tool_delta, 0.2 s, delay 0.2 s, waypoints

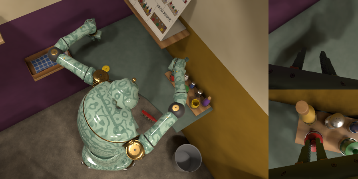R 336 1367 730, 14 97 21, 83 0 -56, 15. L -238 1369 1016, 5 97 24, 97 1 -24, 37. Base. Camera 1451, 3 91 41, 100 -3 0

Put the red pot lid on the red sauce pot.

R499501502499500500486 L500500499500500500500 B500500500
